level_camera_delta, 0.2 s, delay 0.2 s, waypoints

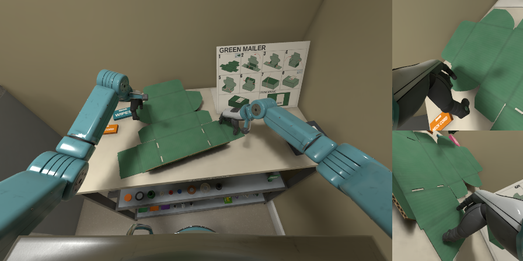R 144 606 455, 0 100 1, -69 -1 72, 48, tips 15 4 126, 15 88 128, 6 45 63. L -241 529 470, -2 98 -19, 5 -19 -98, 39, tips 16 -10 115, 15 -83 116, 6 -44 74. Base. Head 0 54. Camera 624, 0 81 58, 100 0 0

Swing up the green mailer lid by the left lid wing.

R503514496499500500507t500495500i500506499m500499502 L470506544500466512499t500500500i500500500m500500501 B500500500
